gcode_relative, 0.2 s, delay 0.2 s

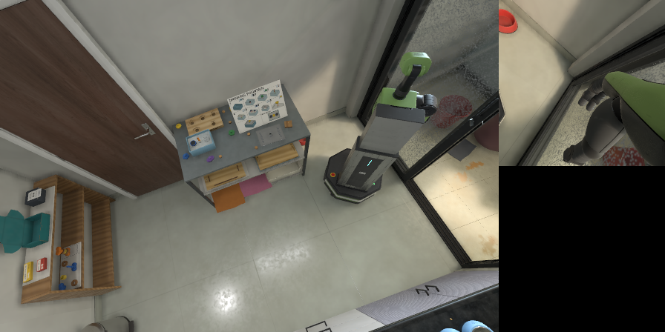R 348 -157 789, -17 -33 -93, 78 53 -33, 70, tips 15 5 125, 24 89 125, 6 89 125, -10 40 66. Base. Camera -1052 358 2447, 35 27 -90, 31 -94 -16

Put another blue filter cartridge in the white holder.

M100 (base) 27.5 1.7 7.5
